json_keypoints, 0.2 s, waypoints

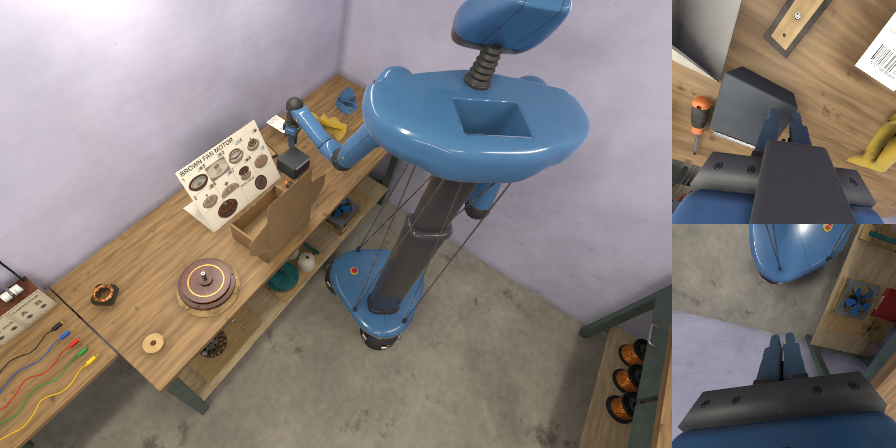R 280 -200 98, 0 1 -100, 25 97 1, 8. L 433 518 112, 2 2 -100, 92 -38 1, 20. Base. Camera -872 530 1380, 55 -13 -83, -6 -99 11
{"right": {"points": [280.3, -200.4, 218.2, 276.8, -213.2, 98.1, 283.8, -186.1, 98.3]}, "left": {"points": [431.3, 515.1, 231.8, 451.7, 510.0, 112.0, 415.0, 525.1, 111.7]}, "base": [0.0, 0.0, 0.000]}

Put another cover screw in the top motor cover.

{"right": {"points": [279.6, -199.7, 218.3, 277.7, -209.2, 98.3, 282.7, -189.9, 98.3]}, "left": {"points": [462.8, 600.8, 221.3, 482.8, 594.8, 101.5, 448.1, 614.1, 101.3]}, "base": [0.0, -0.1, -0.001]}
